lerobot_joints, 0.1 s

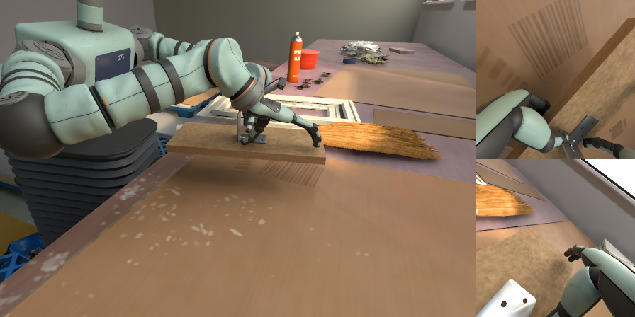R joints 71 71 -39 98 85 -79 68, 648 -278 119, 10 14 -98, 99 -1 10, 81, tips 13 -31 89, 18 110 90, 4 110 91. L joints 93 20 -64 66 -83 52 -57, 579 -212 110, -3 -100 7, -2 7 100, 10, tips 12 -29 104, 17 -52 104, 4 -52 105. Torso joints 141. Camera 641 -780 362, -13 87 -48, 99 16 1
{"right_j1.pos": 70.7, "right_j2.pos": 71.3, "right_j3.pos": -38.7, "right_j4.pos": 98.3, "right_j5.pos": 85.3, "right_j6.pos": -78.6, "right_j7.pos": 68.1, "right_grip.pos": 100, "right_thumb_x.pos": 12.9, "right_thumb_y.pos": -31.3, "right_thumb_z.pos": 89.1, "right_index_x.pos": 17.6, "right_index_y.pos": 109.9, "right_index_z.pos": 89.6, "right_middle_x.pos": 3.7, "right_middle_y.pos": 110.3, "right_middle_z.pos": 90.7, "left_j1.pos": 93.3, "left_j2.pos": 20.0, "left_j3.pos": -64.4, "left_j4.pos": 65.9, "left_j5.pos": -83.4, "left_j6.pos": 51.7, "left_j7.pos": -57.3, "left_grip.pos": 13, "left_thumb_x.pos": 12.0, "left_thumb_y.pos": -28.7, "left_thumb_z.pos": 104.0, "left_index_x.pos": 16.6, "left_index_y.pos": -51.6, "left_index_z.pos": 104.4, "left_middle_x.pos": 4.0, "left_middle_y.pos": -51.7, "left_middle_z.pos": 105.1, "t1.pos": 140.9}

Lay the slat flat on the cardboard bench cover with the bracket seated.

{"right_j1.pos": 69.0, "right_j2.pos": 70.9, "right_j3.pos": -38.6, "right_j4.pos": 98.3, "right_j5.pos": 83.9, "right_j6.pos": -76.6, "right_j7.pos": 67.7, "right_grip.pos": 100, "right_thumb_x.pos": 13.0, "right_thumb_y.pos": -31.4, "right_thumb_z.pos": 89.0, "right_index_x.pos": 17.5, "right_index_y.pos": 109.7, "right_index_z.pos": 89.5, "right_middle_x.pos": 3.7, "right_middle_y.pos": 110.4, "right_middle_z.pos": 90.3, "left_j1.pos": 92.9, "left_j2.pos": 19.6, "left_j3.pos": -65.0, "left_j4.pos": 65.5, "left_j5.pos": -83.7, "left_j6.pos": 51.6, "left_j7.pos": -57.4, "left_grip.pos": 0, "left_thumb_x.pos": 13.6, "left_thumb_y.pos": -51.8, "left_thumb_z.pos": 94.0, "left_index_x.pos": 16.9, "left_index_y.pos": -37.3, "left_index_z.pos": 98.8, "left_middle_x.pos": 4.4, "left_middle_y.pos": -42.5, "left_middle_z.pos": 101.3, "t1.pos": 141.0}
